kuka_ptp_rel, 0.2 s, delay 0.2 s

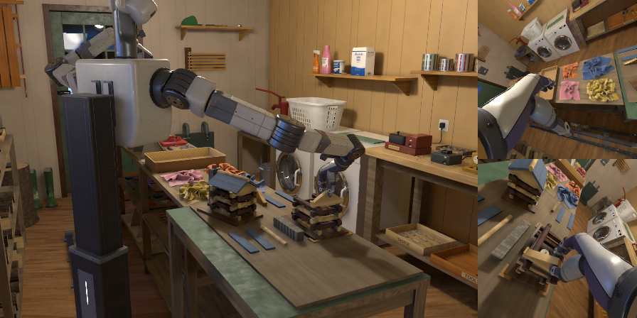R joints 45 57 -47 48 109 -71 -86, 554 -502 182, 0 1 -100, 50 86 0, 13, tips 15 33 124, 23 61 125, 6 61 126, -10 43 56, -22 42 51. L joints 107 76 -69 110 -94 93 -147, 480 379 611, 0 0 -100, -100 0 0, 96, tips 15 12 123, 21 -106 124, 4 -106 125, -13 -107 122, -28 -104 102. Torso joints 928. Base. Camera -917 -1132 685, 79 56 -23, 58 -82 0

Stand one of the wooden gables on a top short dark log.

R: PTP_REL {A1 0.12, A2 -0.18, A3 -0.05, A4 -0.24, A5 -0.09, A6 -0.02, A7 -0.05}
R: GRIP(0.0)
L: PTP_REL {A1 -0.05, A2 -0.04, A3 -0.04, A4 -0.13, A5 -0.04, A6 -0.07, A7 -0.08}
